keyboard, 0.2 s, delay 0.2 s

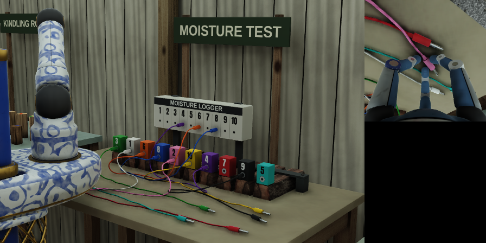R -455 566 1936, 0 100 0, -75 0 67, 23, tips 0 -19 147, 16 10 147, -17 10 147. Base. Camera 1364, 0 18 98, 100 -1 0

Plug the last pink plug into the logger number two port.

> x1 middle 0 -1 0
